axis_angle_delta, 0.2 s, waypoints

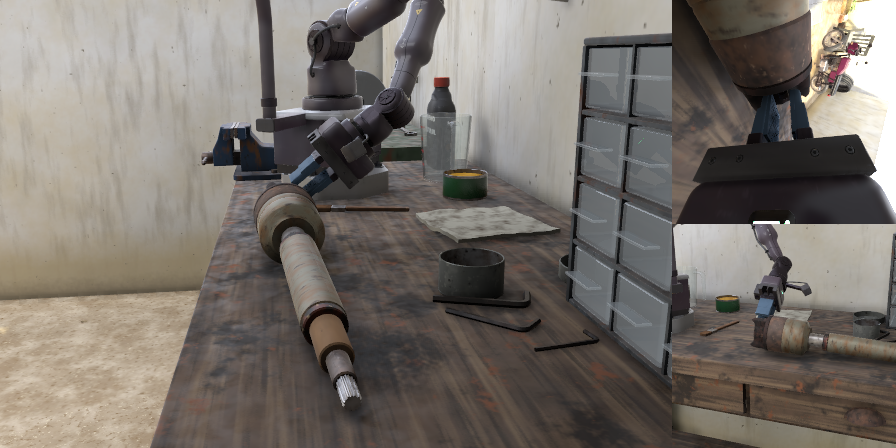R 141 -400 975, -68 -40 -62, -47 -41 78, 17. Camera 626 -1290 1169, -42 87 -25, 90 43 -2

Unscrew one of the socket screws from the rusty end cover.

position: -0.3 -0.2 0.4; rotation: 0.55 -0.83 -0.09 23.1; gripper: 2.4
